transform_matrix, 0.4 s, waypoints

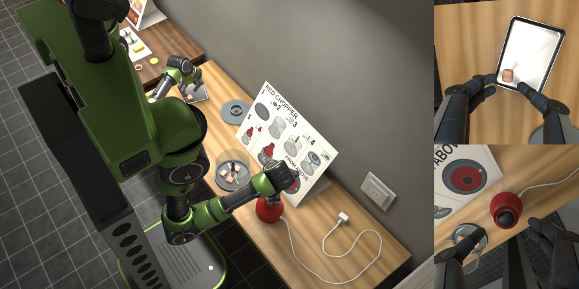R 385 -236 968, 0 0 -100, -50 -87 0, 71, tips 0 -45 146, 12 44 147, -12 44 147. L 447 425 870, -7 20 -98, 99 -10 -9, 35, tips 0 27 145, 12 -25 147, -12 -25 146. Base. Camera -108 -711 2217, 30 49 -82, 83 -56 -4
right matrix: 0.865 -0.502 -0.002 0.385 -0.502 -0.865 -0.001 -0.236 -0.001 0.001 -1.000 0.968; gripper: 0.071; thumb: 0.000 -0.045 0.146; index: 0.012 0.044 0.147; middle: -0.012 0.044 0.147
left matrix: 0.114 0.991 -0.069 0.447 0.974 -0.098 0.205 0.425 0.196 -0.090 -0.976 0.870; gripper: 0.035; thumb: 0.000 0.027 0.145; index: 0.012 -0.025 0.147; middle: -0.012 -0.025 0.146
base: 0.000 0.000 0.000

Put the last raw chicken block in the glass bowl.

right matrix: 0.865 -0.502 -0.002 0.385 -0.502 -0.865 0.000 -0.236 -0.001 0.001 -1.000 0.968; gripper: 0.072; index: 0.012 0.044 0.146; middle: -0.012 0.044 0.146
left matrix: 0.095 0.993 -0.065 0.448 0.974 -0.079 0.215 0.430 0.208 -0.084 -0.975 0.870; index: 0.012 -0.025 0.146
